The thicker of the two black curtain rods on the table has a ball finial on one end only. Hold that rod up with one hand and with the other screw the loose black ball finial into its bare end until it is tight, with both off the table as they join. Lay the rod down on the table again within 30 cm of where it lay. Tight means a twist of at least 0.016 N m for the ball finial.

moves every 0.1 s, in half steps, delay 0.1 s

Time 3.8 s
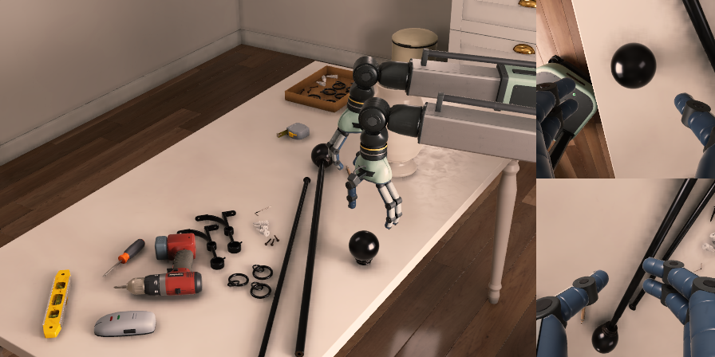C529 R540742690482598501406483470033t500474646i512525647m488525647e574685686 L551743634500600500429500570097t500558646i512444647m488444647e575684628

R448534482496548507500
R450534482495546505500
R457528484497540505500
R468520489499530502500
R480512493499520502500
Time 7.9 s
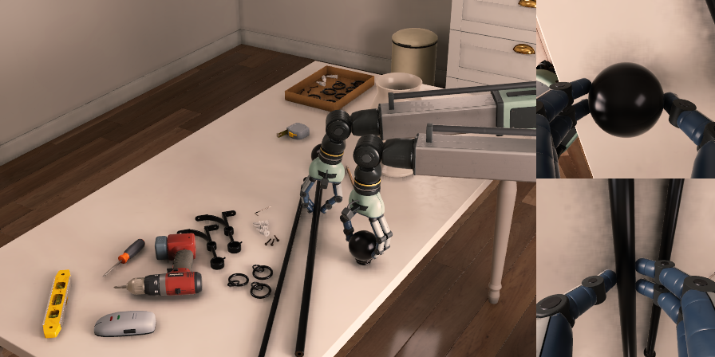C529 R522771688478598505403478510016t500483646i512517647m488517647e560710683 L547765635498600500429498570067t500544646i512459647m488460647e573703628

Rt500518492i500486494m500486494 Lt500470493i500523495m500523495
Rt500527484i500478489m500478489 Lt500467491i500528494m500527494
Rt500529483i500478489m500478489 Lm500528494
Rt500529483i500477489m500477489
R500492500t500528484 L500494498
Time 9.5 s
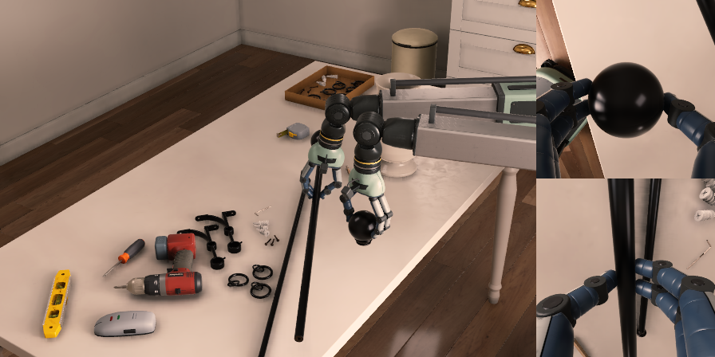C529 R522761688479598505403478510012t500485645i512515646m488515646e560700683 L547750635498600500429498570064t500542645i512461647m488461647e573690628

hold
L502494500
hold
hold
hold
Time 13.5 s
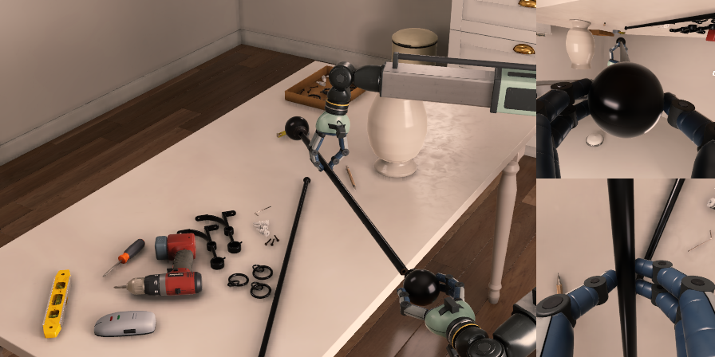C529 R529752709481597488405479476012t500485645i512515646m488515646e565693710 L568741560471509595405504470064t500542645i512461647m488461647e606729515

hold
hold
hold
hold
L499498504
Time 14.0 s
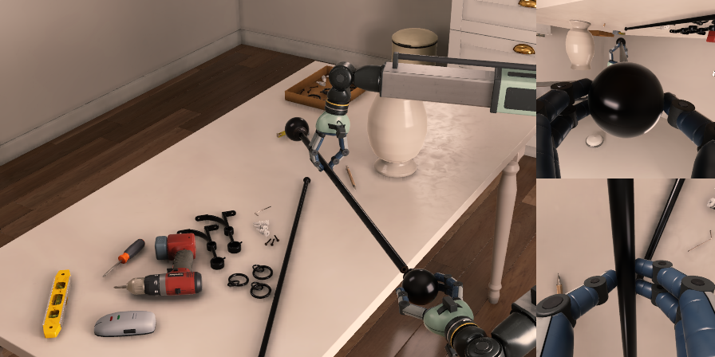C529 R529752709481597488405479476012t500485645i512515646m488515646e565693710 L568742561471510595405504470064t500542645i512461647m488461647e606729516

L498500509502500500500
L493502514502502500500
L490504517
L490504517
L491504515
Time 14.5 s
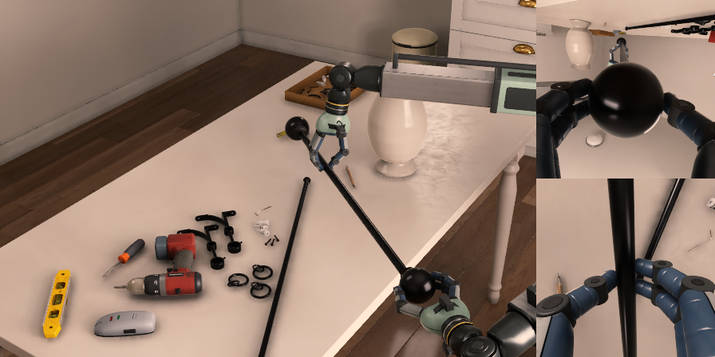C529 R529752709481597488405479476012t500485645i512515646m488515646e565693710 L567742563472509595404505471064t500542645i512461647m488461647e605730518

hold
hold
hold
hold
L502496501502500500500
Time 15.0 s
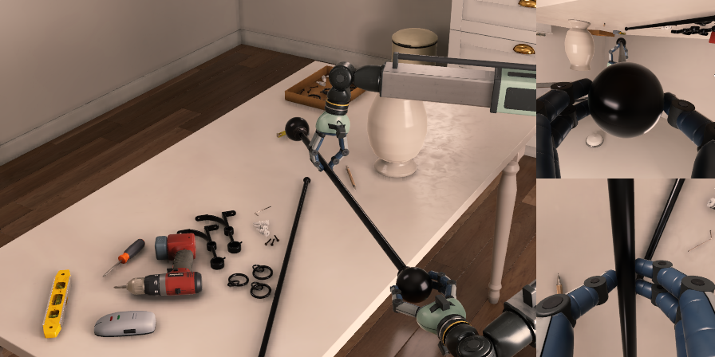C529 R529752709481597488405479476012t500485645i512515646m488515646e565693710 L566743564472509595404505471064t500542645i512461647m488461647e604731519

L502494501
hold
L500496502
L500496502500502502500
L501496504
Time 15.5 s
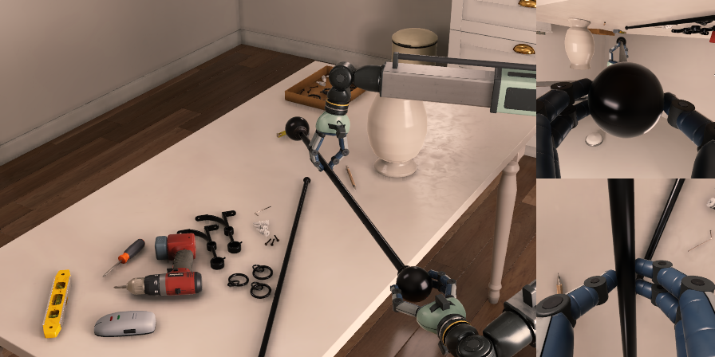C529 R529752709481597488405479476012t500485645i512515646m488515646e565693710 L566743565472508596404505471064t500542645i512461647m488461647e604731519

L501496504
L501498504
L501498504
L501498504
L501496504
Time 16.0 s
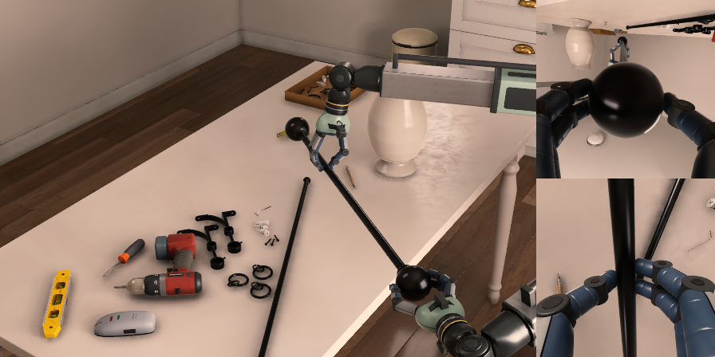C529 R529752709481597488405479476012t500485645i512515646m488515646e565693710 L565743566472508596404505472064t500542645i512461647m488461647e603731520

L501496504
L501496504
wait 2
L500498502488502542500
L500498502476506584500
L500498502466510620500t500469493m500527494
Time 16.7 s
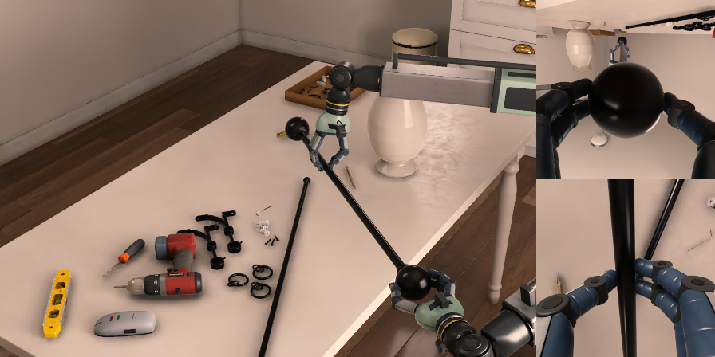C529 R528752709481597488405479476012t500485645i512515646m488515646e565693710 L565743566472508596404495472064t500542645i512461647m488461646e603731520

L500496502462512635500
L502496501459512640500
L503496503458512643500
L503498503458512643500
L502498501458512643500
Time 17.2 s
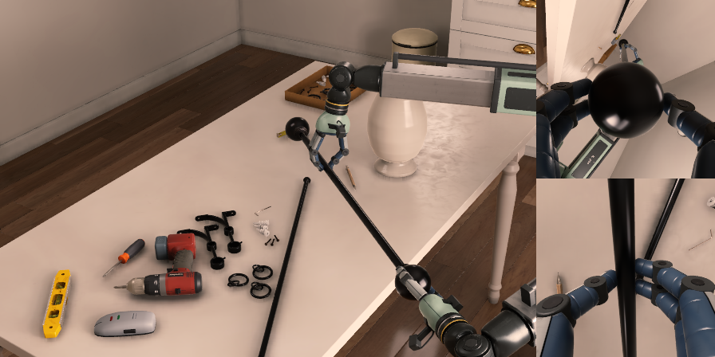C529 R529752709481597488405479477012t500485645i512515646m488515646e565693710 L565743566472508596453412493064t500542645i512461647m488461647e603732520

L502498501458512643500
L502498501458512643500
L500498502456512643500
L500498502456512643500
L500498502453510642500
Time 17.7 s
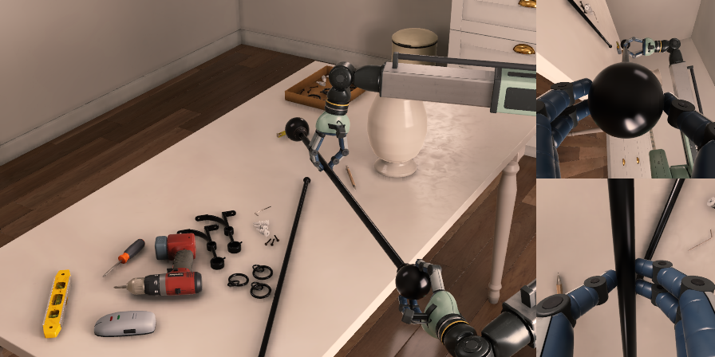C529 R528752709481597488405479476012t500485645i512515646m488515646e564693710 L565743566472506596545413518064t500542645i512461647m488461647e603732520

L500498502453510642500
L500498502455508641500
L500498500458508636500
L500498500468504601500
hold
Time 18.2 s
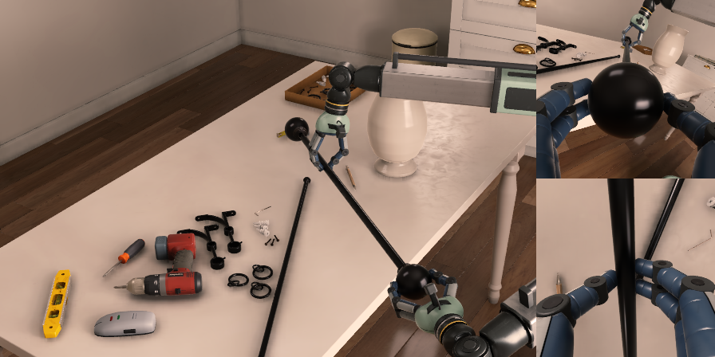C529 R528752709481597488405479476012t500485645i512515646m488515646e564693710 L566743566474507596594481527064t500542645i512461647m488461647e602732520

L500496502490498525500
hold
hold
L500496500499496502500
hold
hold
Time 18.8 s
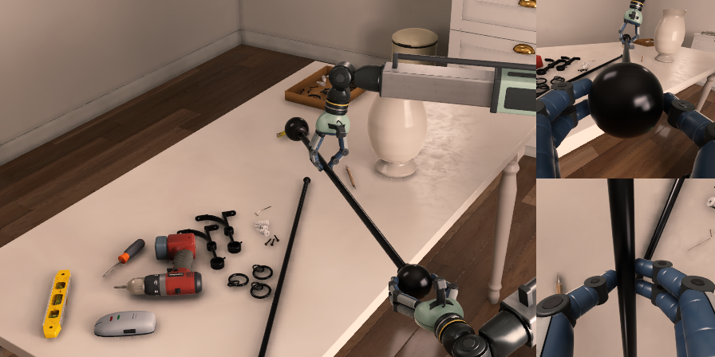C529 R528752709481597488405479476012t500485645i512515646m488515646e564693710 L565743566474508596597500526064t500542645i512461647m488461647e602732520

R503502497498500500500 L500498502498494500500
R503512497496500499500 L500496502496494499500
R503528497491500498500 L500496502494496500500
R505538495491500498500 L500496500491496498500
R505540495491500498500 L500496500491496498500
R504536493493500498500t500521490i500482492m500482492 L500496500491494498500
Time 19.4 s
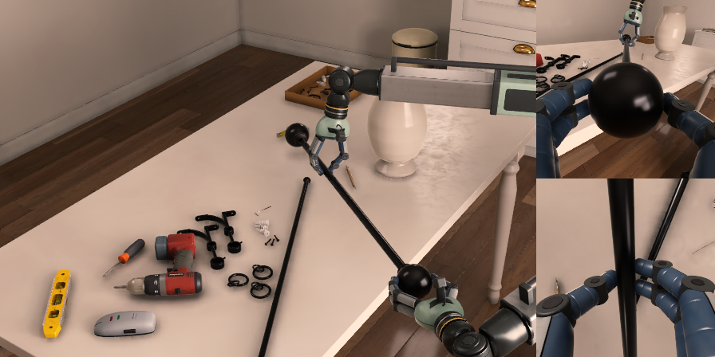C529 R528757709482597484405478477012t500485645i512515646m488515646e564698712 L565743566474511596597500526064t500542645i512461647m488461647e602730520

R503524495t500508497i500494498m500494498
Rt500499500i500501500m500501500
Rt500497500i500503500m500503500
Rt500496500i500504500m500504500
hold
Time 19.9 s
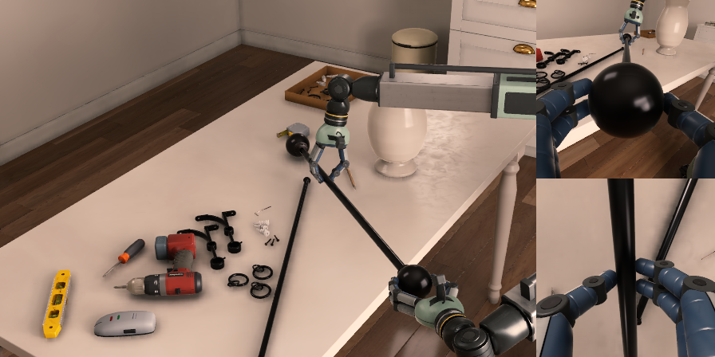C529 R529761708483597482405479478017t500483645i512517647m488517647e564701712 L565743566474514596596500526064t500542645i512461647m488461647e602728521

hold
R502498500
R503498497t500495500i500505499m500505499
R506494484500498498500t500494500i500506499m500506499
R510492465501498496500
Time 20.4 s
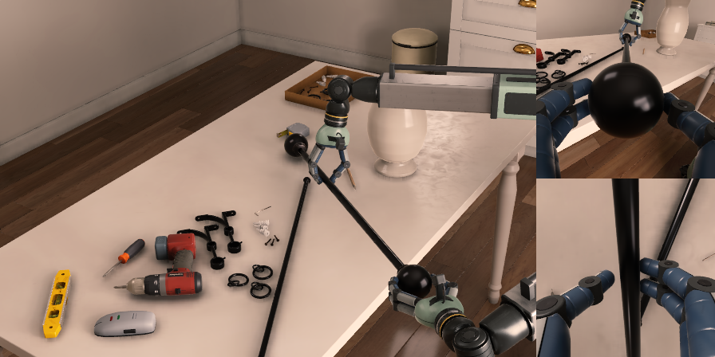C529 R529761708483597482405479478024t500480645i512521647m488521647e564701712 L565743566474514595596500526064t500542645i512461647m488461647e602728521

R515486436501498489500i500502500m500502500
R521482410504498484500
R526478392506498482500
R528478383508498482500t500499500
R530478381505498480500
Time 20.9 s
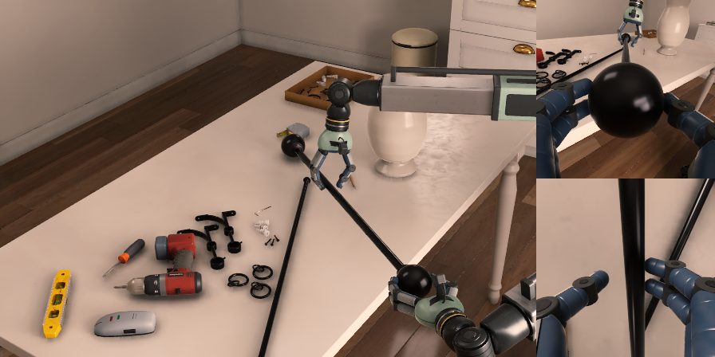C529 R532759696490598483404486476034t500475645i512526646m488526646e563699701 L565743566473514595596500527064t500542645i512461647m488461647e603728521

R528478383505498480500
R524482401504498483500
R520484423503498487500
R513490453
R506494476501500496500m500499500
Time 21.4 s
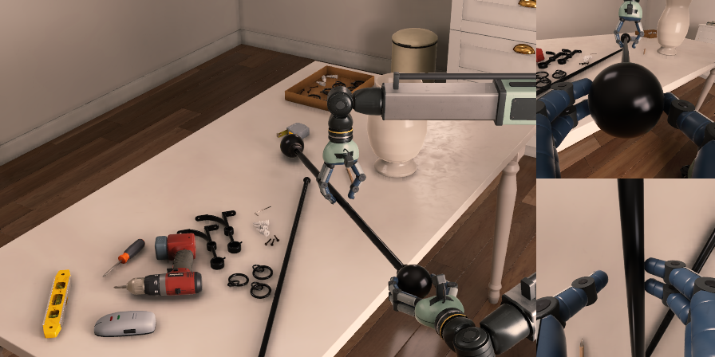C529 R537756675502599487403498475035t500474645i512526646m488526646e561695681 L565743566473514595596500527064t500542645i512461647m488461647e603728521

Rm500498500
hold
hold
hold
R498496500500498500500m500498500
R494496500
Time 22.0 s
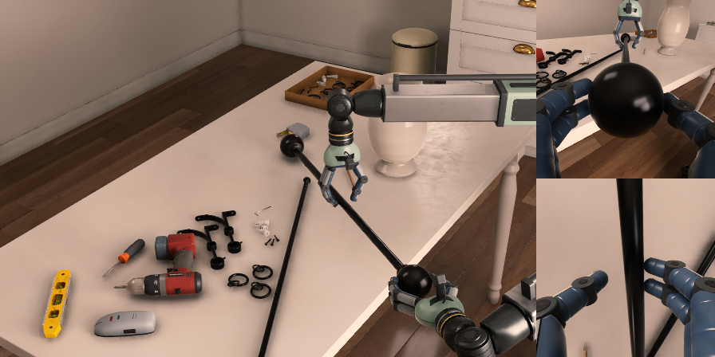C529 R538755672503599488403500475034t500474645i512526646m488526646e561695678 L565743566473514595596500527064t500542645i512461647m488461647e603728521

R490498501500496500500
R487498499m500499500
Rm500501500
hold
hold
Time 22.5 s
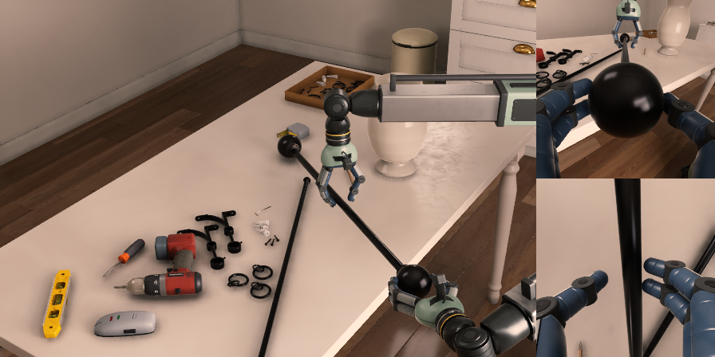C529 R536755672504599488404500473034t500474645i512526646m488524647e559695678 L565743566473514595596500527064t500542645i512461647m488461647e603728521

hold
hold
R498498499500498502500
R494498500
R491498498
R489498499500498500500
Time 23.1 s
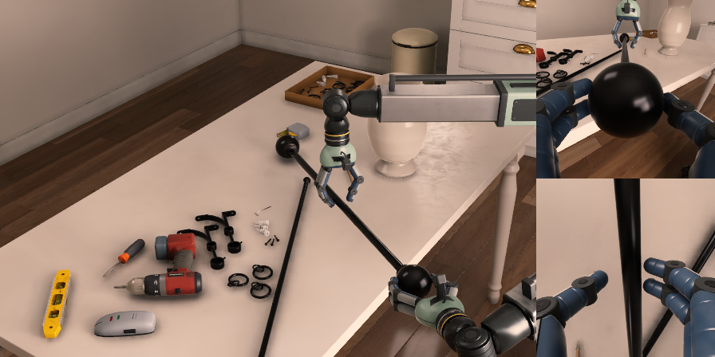C529 R535755671503599488404500472034t500474645i512526646m488525647e558695678 L565743566472514595596500528064t500542645i512461647m488461647e603728521

R493498498
R496498499500498500500
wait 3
R502498500
Rt500504500i500496500m500495500
hold
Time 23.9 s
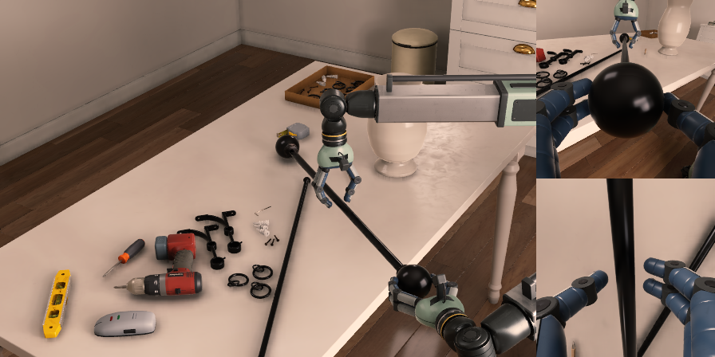C529 R534755671503599488404500471034t500474645i512526646m488525647e557695678 L565743566472514595596500528064t500542645i512461647m488461647e603728521

Rt500504500i500496500m500495500
Rt500504500i500496500m500495500
Rt500504500i500496500m500495500
Rt500504500i500496500m500495500
Rt500504500i500496500m500495500
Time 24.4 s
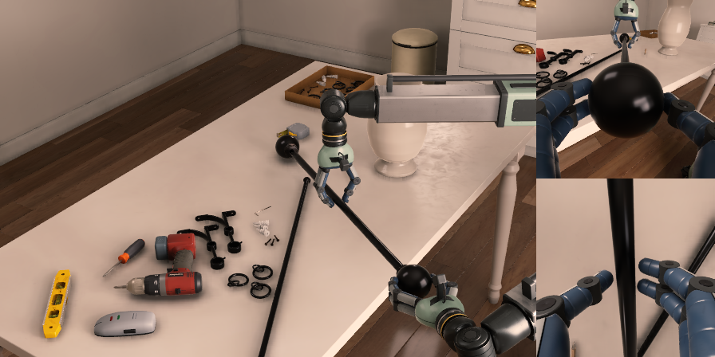C529 R534756671503599488404500471022t500480645i512520646m488518647e557695678 L565743566472514595596500528064t500542645i512461647m488461647e603728521

Rt500504500i500496500m500495500
Rt500504501i500496501m500500499
Rt500499500i500496500m500500499
Rt500505498i500496499m500494498
Rt500517492i500488495m500484495
Rt500527486i500480491m500477491
Rt500529484i500478489m500476489
Rm500475488
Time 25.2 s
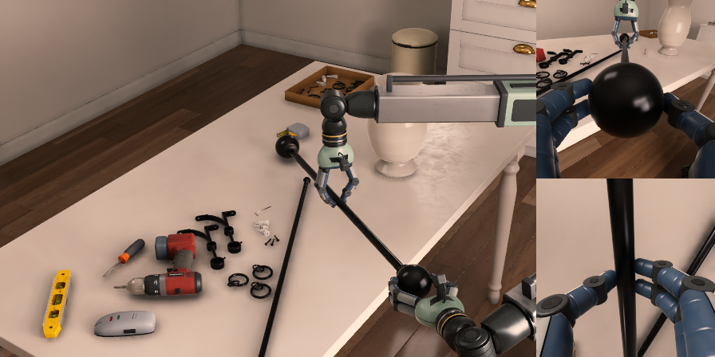C529 R534756671503599488404500471013t500485645i512515646m488515646e557695678 L565743566472514595596500528064t500542645i512461647m488461647e603728521

R500490502502500500500m500475489 L502496500500500502500
R500482502504500501500 L502498500502500501500
R500472502506500500500 L502498500505500503500
R500462502507500502500 L502500500507500502500
R500458502507500502500 L502498500507498502500
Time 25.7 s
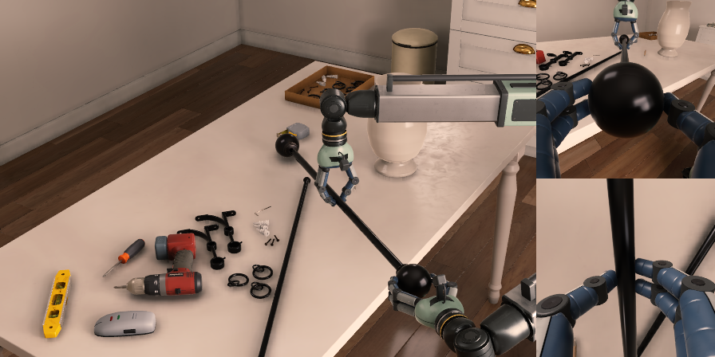C529 R534754671503599490404500471012t500485645i512515646m488514647e557694677 L565743566473512595596500527064t500542645i512461647m488461647e603729521

R500458502507500502500 L502498500504500509500
R500468502 L502498500494504541500
L502498500481508579500
L502498500470510611500
L502498501464510627500
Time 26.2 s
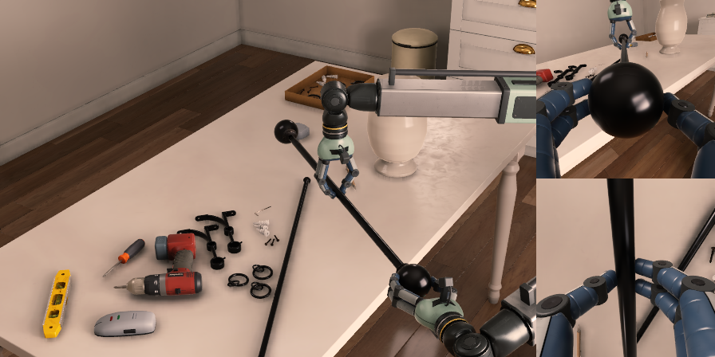C529 R534749671502600494404500471012t500485645i512515646m488514647e557690675 L565743566473508596594525525064t500542645i512461647m488461647e603731520

L502498501461510632500
L502498501462510634500
L502498500462512634500
L502498500462512634500
L502498500462512634500
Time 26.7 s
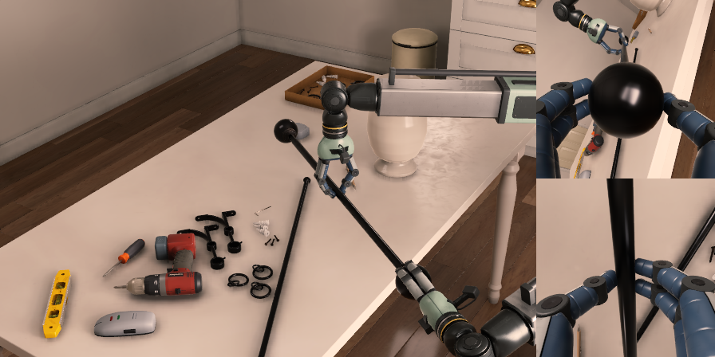C529 R534749672502600494404500471012t500485645i512515646m488514647e557689675 L565743566472508596539592503064t500542645i512461647m488461647e603731521

L502496500462512634500
L502496500462512634500
L502496500460512634500
L502498500462512635500
L502498500463512629500
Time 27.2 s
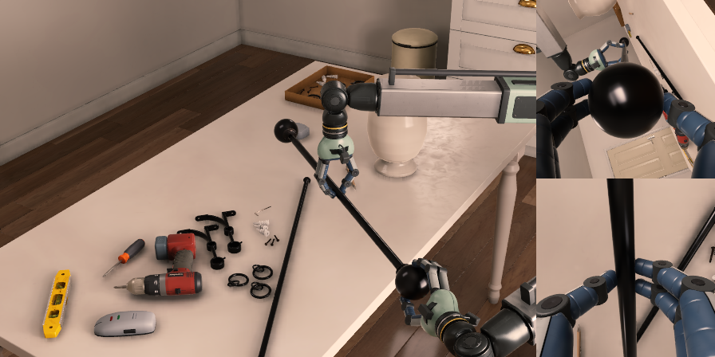C529 R534749672502600494404500471012t500485645i512515646m488514647e557689675 L565743566472509596452585478064t500542645i512461647m488461647e603731521

L502498500475508595500
L502496501485506555500
hold
hold
L502498500
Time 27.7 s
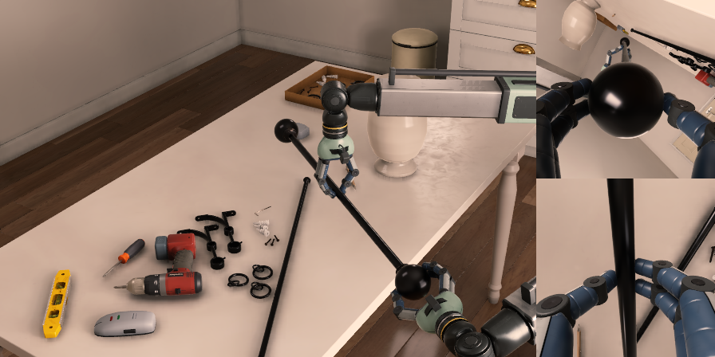C529 R534749672502600494404500471012t500485645i512515646m488514647e557689675 L565743566472509596417548471064t500542645i512461647m488461647e603731521

L502498500
Lt500476496i500522495m500521495
Lt500492499i500507499m500507499
Lt500501500i500499500m500499500
Lt500503500i500497500m500497500
Lt500504500i500495500m500495500
Lt500515500i500483500m500482500
Lm500484500
Rt500527485i500477489 Lt500509500i500489499m500489499
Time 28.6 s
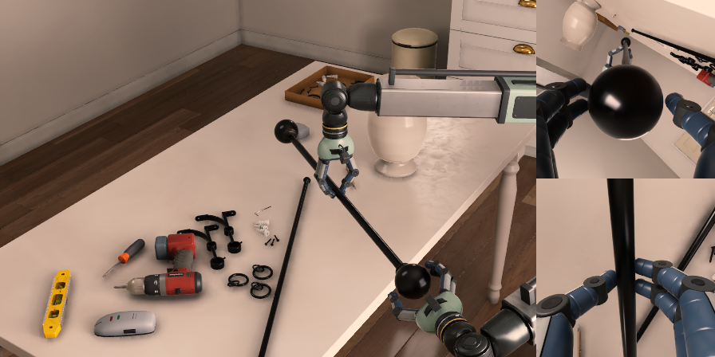C529 R534749672502600494404500471012t500485645i512515646m488514647e557689675 L565743566472509596417547472091t500555645i512447647m488447647e603731521

Lt500502500i500497499m500497499
hold
hold
hold
hold
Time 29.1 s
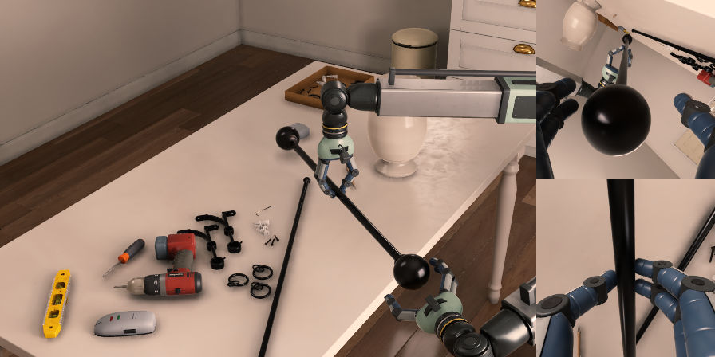C529 R534749672502600494404500471012t500485645i512515646m488514647e557689675 L565743566473509596417547472096t500557645i512444646m488444646e603731521

hold
hold
hold
R502490500502500501500
hold
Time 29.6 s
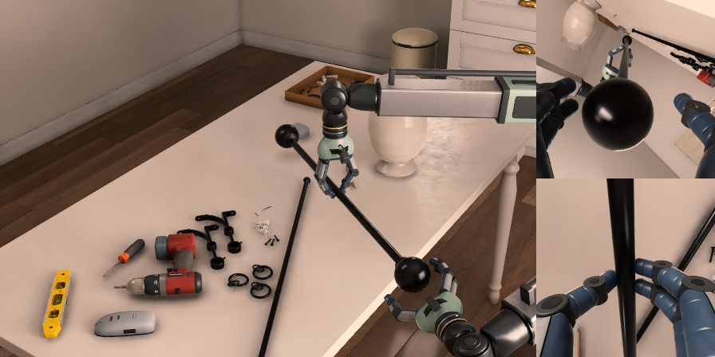C529 R534749672502600494404500471012t500485645i512515646m488514647e557689675 L565743566473509596417547472096t500557645i512444646m488444646e603731521

hold
L502498500502498493500t500501500i500499500m500499500
R502492500502500501500 L502498500512496460500
L502498500523492420500
L502498500531490387500i500499500
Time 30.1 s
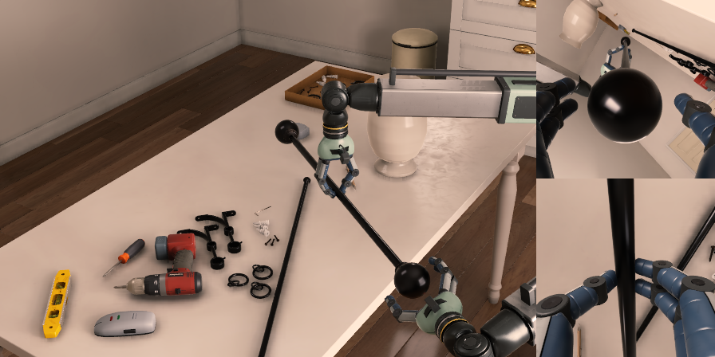C529 R534749671502600495404500471012t500485645i512515646m488514647e558689674 L565743566472508596426562473097t500558645i512444646m488443646e603731521

L502498500537488371500
L502496501540488364500
R502492500502498501500 L502496501539488362500
L502496501539488362500
L502498500539488362500
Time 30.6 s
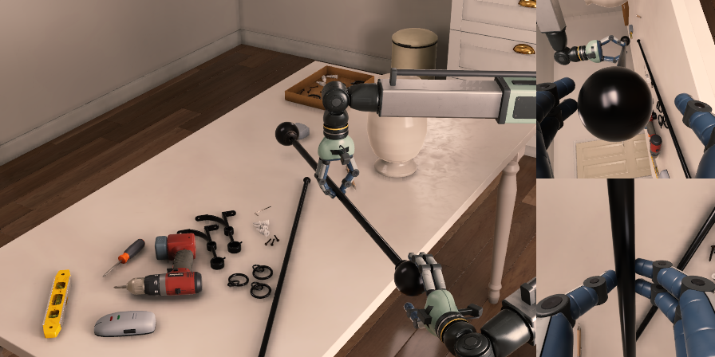C529 R534749671501600496404500471012t500485645i512515646m488514647e558689674 L565743566472509596506600493098t500558645i512443646m488443646e603731521

L502498500539488362500
L502498500541488362500
L502498500541486362500
L502498500539486362500
L502496500539488362500
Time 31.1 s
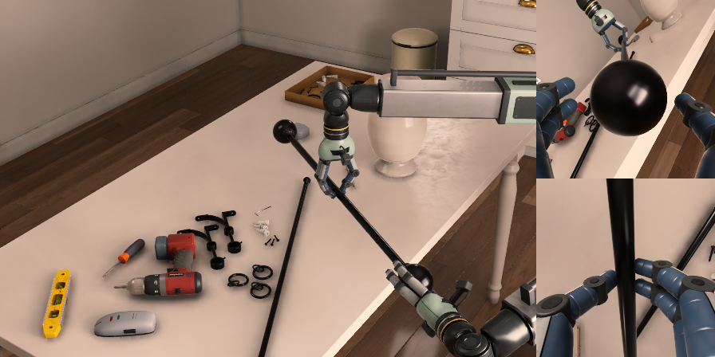C529 R534749671501600497405500470012t500485645i512515646m488514647e558689674 L565743566472509596577561517098t500558645i512443646m488443646e603731521

L502496500539488362500
L500496500539488362500
L500498502539486362500
L502498501539486362500
L502498501541486362500
